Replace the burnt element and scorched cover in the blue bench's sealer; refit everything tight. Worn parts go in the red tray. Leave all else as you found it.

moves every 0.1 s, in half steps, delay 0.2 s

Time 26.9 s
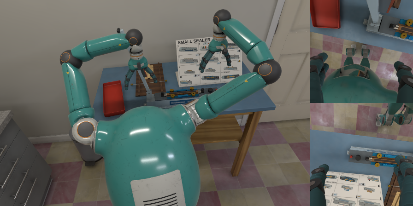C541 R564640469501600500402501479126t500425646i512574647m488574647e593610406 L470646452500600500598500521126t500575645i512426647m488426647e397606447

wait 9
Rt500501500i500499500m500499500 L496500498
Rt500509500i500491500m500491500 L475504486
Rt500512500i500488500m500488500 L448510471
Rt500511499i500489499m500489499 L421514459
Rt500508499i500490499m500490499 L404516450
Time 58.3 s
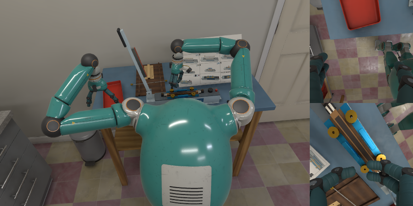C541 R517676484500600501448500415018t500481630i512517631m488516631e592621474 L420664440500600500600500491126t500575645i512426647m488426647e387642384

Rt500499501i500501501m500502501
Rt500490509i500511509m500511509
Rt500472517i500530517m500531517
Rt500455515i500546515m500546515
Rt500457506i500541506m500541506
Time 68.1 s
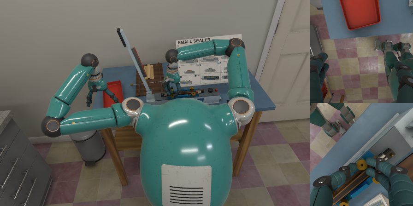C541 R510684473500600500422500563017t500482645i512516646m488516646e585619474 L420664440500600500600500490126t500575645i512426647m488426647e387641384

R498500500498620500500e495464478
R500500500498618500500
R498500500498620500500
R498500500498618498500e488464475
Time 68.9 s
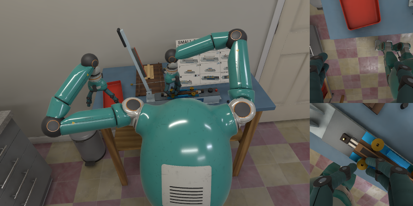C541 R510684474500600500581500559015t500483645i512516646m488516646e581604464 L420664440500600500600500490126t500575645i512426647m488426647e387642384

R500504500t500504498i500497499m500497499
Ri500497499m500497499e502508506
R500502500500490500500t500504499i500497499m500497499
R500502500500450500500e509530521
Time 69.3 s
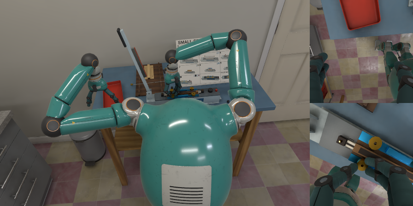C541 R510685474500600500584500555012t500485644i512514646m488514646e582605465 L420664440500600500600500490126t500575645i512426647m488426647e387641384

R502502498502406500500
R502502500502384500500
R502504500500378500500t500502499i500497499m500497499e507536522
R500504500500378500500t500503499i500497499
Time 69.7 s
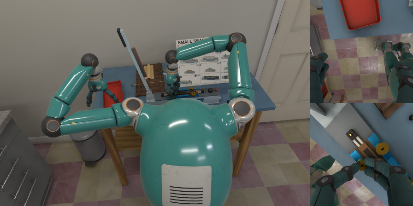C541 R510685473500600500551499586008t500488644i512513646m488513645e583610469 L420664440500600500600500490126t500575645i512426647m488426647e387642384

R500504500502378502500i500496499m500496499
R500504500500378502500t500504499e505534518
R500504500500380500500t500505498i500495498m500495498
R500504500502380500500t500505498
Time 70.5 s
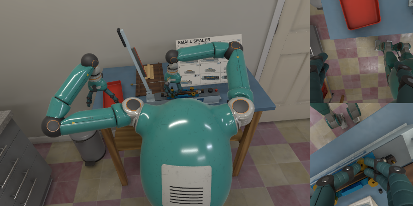C541 R510684474500600501405500532005t500490643i512513646m488512645e585625476 L420664440500600500600500490126t500575645i512426647m488426647e387642384

R498504500500380502500
R498506500500380502500e501522508
R498506500500378502500
R498506500502378500500
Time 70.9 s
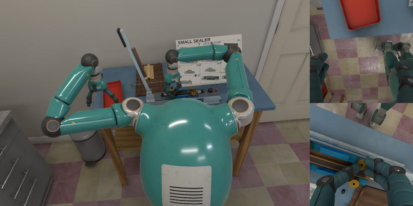C541 R510684474500600500416500446005t500490643i512512645m488512645e585630478 L420664440500600500600500490126t500575645i512426647m488426647e387642384

R498506500502378500500e493528509
R498506500500378502500
R498506500500378502500e494524506
R498506498500378500500
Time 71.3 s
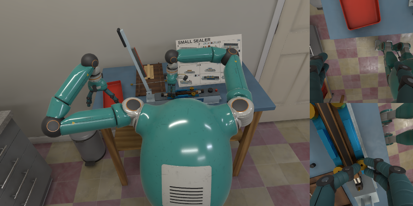C541 R510684474500600501489501401005t500490643i512512645m488512645e584635480 L420664440500600500600500491126t500575645i512426647m488426647e387642384

R498506498500378500500
R498506498500378502500e496520506
R498506498500388502500e498508502
R498506498500428500500
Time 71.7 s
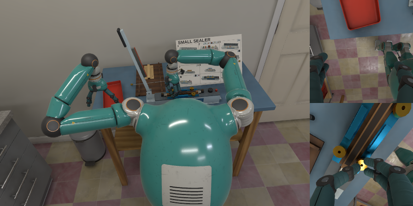C541 R509684474500600500570500429005t500490643i512513645m488512645e583640482 L420664440500600500600500490126t500575645i512426647m488426647e387642384

R498506500500472500500
hold
R498506500500498500500
hold
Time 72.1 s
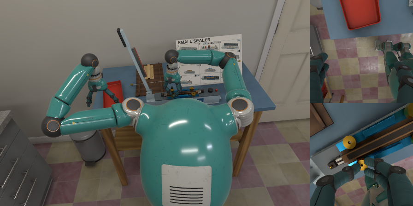C541 R509684474500600500593500464005t500490643i512513645m488512645e582641482 L420664440500600500600500491126t500575645i512426647m488426647e387642384

R498502500t500501500i500497499m500498499
R498496500500506500500t500494502i500503501m500503501
R500496500500548500500t500490502i500506501m500506501
R500498500498594500500t500490502i500507501m500507501e504476494
R502500500498616500500m500505501
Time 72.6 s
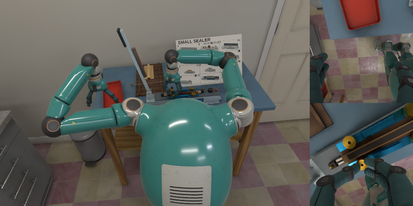C541 R509684474500600500591500459009t500488644i512514646m488513646e582641482 L420664440500600500600500491126t500575645i512426647m488426647e387642384

R502498500500618500500i500502501
R502498502500618498500
R500500500498620498500t500502501i500497500m500498500e503472492
R500500500498620500500t500503499i500497499m500497499
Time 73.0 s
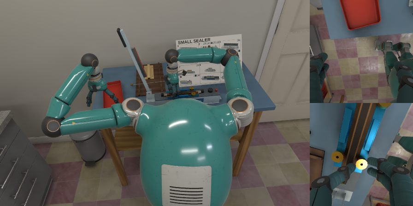C541 R509684474500600501530501405022t500480645i512520647m488519647e584636481 L420664440500600500600500491126t500575645i512426647m488426647e387642384

R502500500500620500500t500502500i500498500m500498500
R502500500498618498500t500503499i500497499m500497499e505470490
R500498500498618498500t500499500i500499500m500501500
R500500500500620500500t500500501m500500501
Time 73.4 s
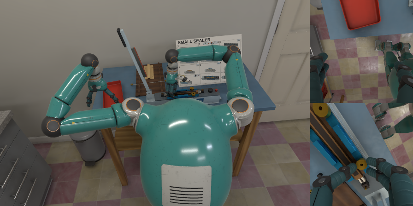C541 R510684474500600500444500417017t500482645i512517647m488517646e585631479 L420664440500600500600500490126t500575645i512426647m488426647e387642384

R502502498500620500500m500500501e503468486
R502500498498620500500
R500498498498620500500
R498500500498620498500e497466484
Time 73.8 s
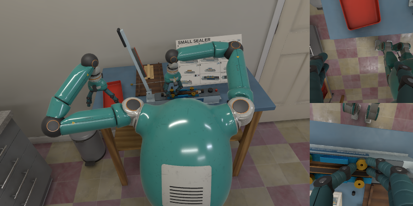C541 R510684474500600501400500491017t500482646i512516646m488517647e585624476 L420664440500600500600500491126t500575645i512426647m488426647e387642384

R498500500498618498500
R498498500498620500500
R500498500500620500500e497466480
R500500500500618500500
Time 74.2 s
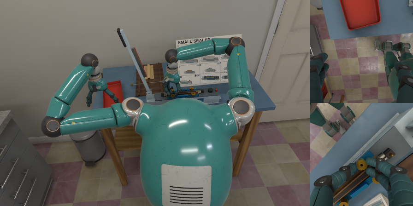C541 R510684473500600500430500571016t500483646i512516646m488516647e585617473 L420664440500600500600500490126t500575645i512426647m488426647e387641384

R498500498498618500500e492464476
R498500500498618500500
R498498500498620498500e488462473
R500500500498620498500
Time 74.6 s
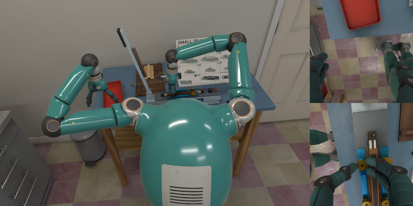C541 R510684473500600500500500600016t500483646i512516646m488516647e583610468 L420664440500600500600500491126t500575645i512426647m488426647e387642384

R500500500498610500500t500502499m500499499
R500504500500570500500t500501500i500499500m500499500
R500508500500526500500t500504500i500496500m500496500
R500508500t500502499i500498499m500498499e501510510
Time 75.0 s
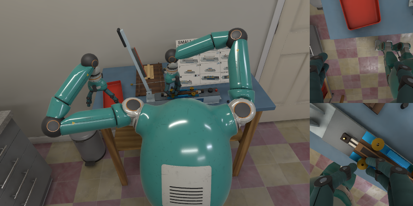C541 R510684473500600500581500559015t500483645i512516646m488516647e581603463 L420664440500600500600500490126t500575645i512426647m488426647e387642384

Rt500506497i500496498m500495498e505516514
Rt500505498i500497499
R500502500500492500500e503514510
R500502500500450500500e514544533
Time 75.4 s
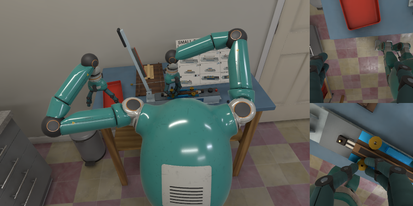C541 R510685473500600500583500555010t500486644i512514645m488514646e581603464 L420664440500600500600500490126t500575645i512426647m488426647e387642384

R500502500502404500500
R502504500502384500500
R500504500502380500500
R500504500500378500500t500502499i500497499m500496499
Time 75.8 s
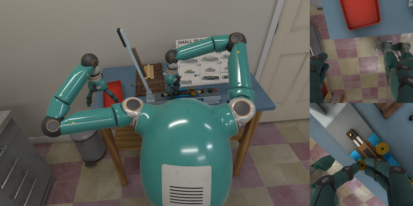C541 R510684473500600500559500581007t500488644i512513646m488513646e583610469 L420664440500600500600500490126t500575645i512426647m488426647e387641384

R500504500500378502500e507538520
R500506500500378502500t500504499i500496499m500495499
R500506500502378500500t500504499m500495499e501534516
R500506500502378500500t500505498i500495498m500494498
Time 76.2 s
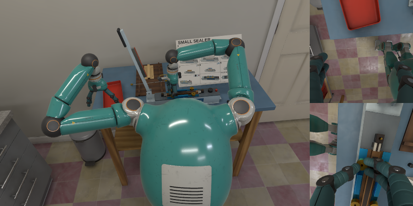C541 R510684473500600500465500594006t500489643i512512646m488513646e585619474 L420664440500600500600500490126t500575645i512426647m488426647e387642384

R500506500500378500500t500506498m500493498e499532514
R500506500500376500500m500493497
R500506500500378500500e499530512
R500506500500380502500e502516506
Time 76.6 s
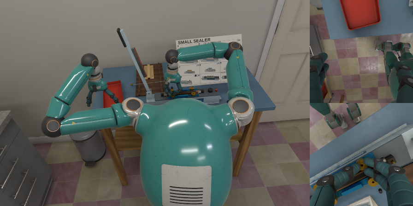C541 R510684474500600500405500532005t500490643i512512646m488513646e585625477 L420664440500600500600500491126t500575645i512426647m488426647e387642384

R500506500500378502500
R500506500500378500500
R498506500500376500500e495530510
R498508500500378502500
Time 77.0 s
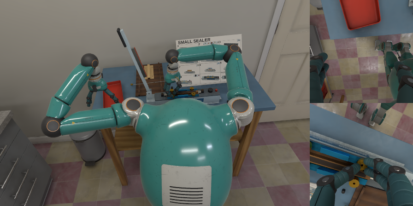C541 R510684474500600500415500447005t500490643i512512646m488513646e585630478 L420664440500600500600500490126t500575645i512426647m488426647e387642384

R498508500500378502500
R498508500500378500500e495528508
R498508500500378500500e492524507
R498508498500378502500e494526506
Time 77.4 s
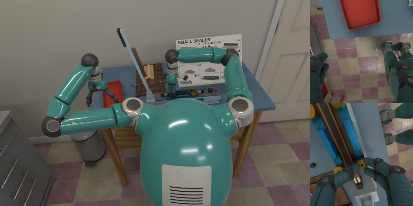C541 R510684474500600500489500401005t500490643i512512646m488513646e584636480 L420664440500600500600500491126t500575645i512426647m488426647e387642384

R498508498500378502500e494526506
R498508498500378500500e498504500
R498508498500386500500e502498500
R498508498500426500500
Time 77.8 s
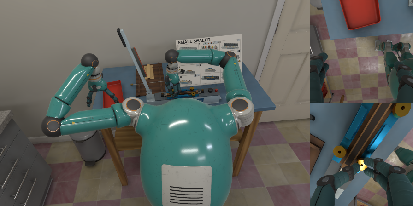C541 R509684474500600501570500429005t500490644i512512645m488513646e583640482 L420664440500600500600500491126t500575645i512426647m488426647e387642384

hold
hold
hold
R498502498t500504498i500496498m500494498
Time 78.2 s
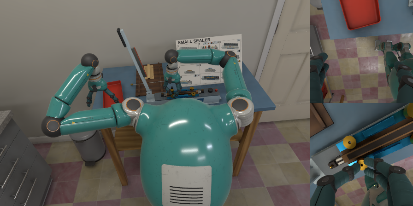C541 R509684474500600501593500464005t500490643i512512645m488513646e583639481 L420664440500600500600500490126t500575645i512426647m488426647e387642384

R498498498498506500500t500498500i500500499m500499499
R498496500498548500500t500492502i500505501m500505501
R500496500500592500500t500490502i500507501m500507500
R502498500500614500500m500506501e510476493
R502500502500620500500
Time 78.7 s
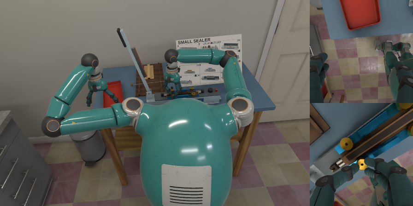C541 R509684474500600500587500451009t500488644i512514645m488513646e583639481 L420664440500600500600500491126t500575645i512426647m488426647e387642384

R502500502498620498500e507472491
R500500500498620498500t500502500i500498500m500498500
R500500500500618498500t500503499m500497499e505470490
R502500500500618500500t500502500m500498500
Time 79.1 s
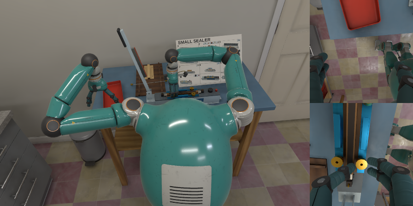C541 R509684474500600500519500402022t500480645i512519646m488519647e584633480 L420664440500600500600500490126t500575645i512426647m488426647e387641384

R502498500500618500500t500503499i500498499m500497499
R502498500498620500500t500499500i500501500m500501500e503470488
R500500500498620500500t500499500i500500501m500501500
R500500498498620498500t500499501i500500501e499468486
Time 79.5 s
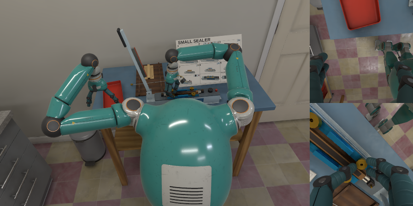C541 R510683474500600500428500431016t500483645i512517646m488516646e585628478 L420664440500600500600500491126t500575645i512426647m488426647e387642384

R500500498498620498500
R500500500500618500500e497468484
R500500500500618500500
R500500498498620500500e497464480
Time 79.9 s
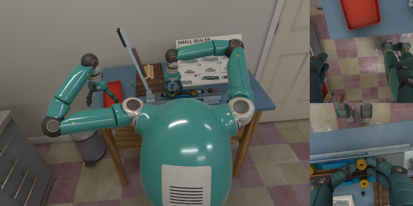C541 R510683474500600500400500502018t500482645i512517647m488517646e585621475 L420664440500600500600500490126t500575645i512426647m488426647e387642384

R498500498498620500500
R498498500498618500500e493464478
R500498500498620500500
R500500500498620498500e490462475
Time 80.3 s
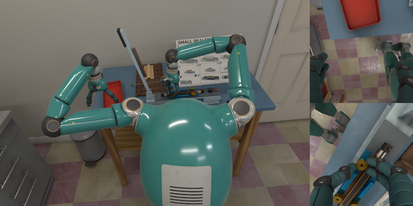C541 R510684473500600500448500585018t500482646i512517647m488517646e584613471 L420664440500600500600500490126t500575645i512426647m488426647e387642384

R500500500498620498500
R498500500500618500500
R498500500500616500500
R498500500498608500500t500502500i500498500m500498501e491484487
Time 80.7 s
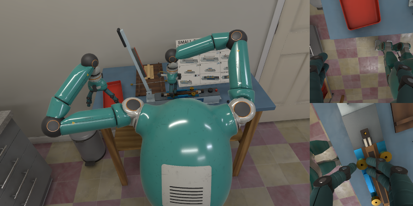C541 R510683473500600500534500594018t500482646i512517647m488517646e582605465 L420664440500600500600500490126t500575645i512426647m488426647e387642384

R498504502498572500500t500504499i500497499m500498500
R500508500500528500500t500503500i500497500m500498500e501510508
R500506500t500502500i500499500e505516514
R502504500500500500500t500504499i500497499m500496499e505516514
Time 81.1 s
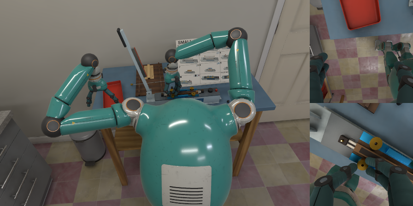C541 R510684474500600500583500556014t500484645i512515646m488516647e580602462 L420664440500600500600500491126t500575645i512426647m488426647e387642384

Rt500504498i500497499
R500502500500494500500t500505498i500496499m500495499
R502502500500454500500e507528520
R502504498500408500500
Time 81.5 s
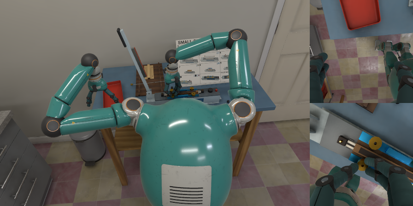C541 R510684474500600501583500555010t500487645i512514646m488515646e582604465 L420664440500600500600500490126t500575645i512426647m488426647e387642384

R502504500500386500500
R502504500502378500500t500502500i500496499m500496499e506536524
R500504500502378500500t500503499i500495498
R500506500502378500500t500504498m500496498e503534520
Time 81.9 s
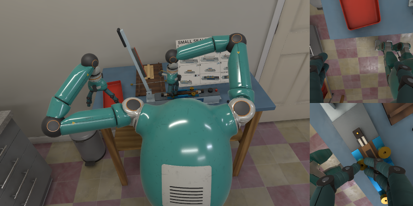C541 R510684473500600500533500595006t500489644i512513646m488512646e584611469 L420664440500600500600500491126t500575645i512426647m488426647e387642384

R500506500500378500500
R500506500500378500500t500505498i500494498m500495498e503536518
R500506500500378502500
R500506500502378502500e503534516
